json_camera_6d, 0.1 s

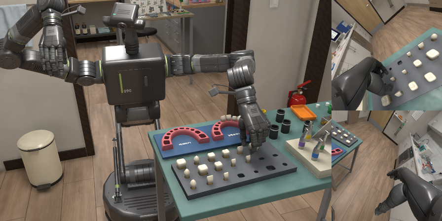R -361 -153 1019, 4 88 47, 15 46 -87, 96, tips 15 -12 123, 21 106 124, 4 106 125, -13 107 122, -28 104 102. L 259 114 918, 3 87 48, -31 -45 84, 17, tips 15 -24 124, 15 -69 125, 7 -43 74, -10 -40 66, -22 -39 59. Base. Camera 617, -4 -88 -47
{"right": {"position": [-0.361, -0.153, 1.019], "rotation": [0.987, -0.106, 0.117, 0.153, 0.462, -0.873], "gripper": 0.096, "thumb": [0.015, -0.012, 0.123], "index": [0.021, 0.106, 0.124], "middle": [0.004, 0.106, 0.125], "ring": [-0.013, 0.107, 0.122], "little": [-0.028, 0.104, 0.102]}, "left": {"position": [0.259, 0.114, 0.918], "rotation": [-0.951, 0.177, -0.252, -0.307, -0.452, 0.838], "gripper": 0.017, "thumb": [0.015, -0.024, 0.124], "index": [0.015, -0.069, 0.125], "middle": [0.007, -0.043, 0.074], "ring": [-0.010, -0.040, 0.066], "little": [-0.022, -0.039, 0.059]}, "base": [0.000, 0.000, 0.000]}

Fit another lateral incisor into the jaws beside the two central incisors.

{"right": {"position": [-0.361, -0.153, 1.019], "rotation": [0.987, -0.106, 0.117, 0.153, 0.463, -0.873], "gripper": 0.096, "thumb": [0.015, -0.012, 0.123], "index": [0.021, 0.106, 0.124], "middle": [0.004, 0.106, 0.125], "ring": [-0.013, 0.107, 0.122], "little": [-0.028, 0.104, 0.102]}, "left": {"position": [0.261, 0.122, 0.915], "rotation": [-0.952, 0.176, -0.250, -0.303, -0.438, 0.846], "gripper": 0.017, "thumb": [0.015, -0.025, 0.124], "index": [0.015, -0.069, 0.125], "middle": [0.007, -0.043, 0.074], "ring": [-0.010, -0.040, 0.066], "little": [-0.021, -0.039, 0.058]}, "base": [0.000, 0.000, 0.000]}
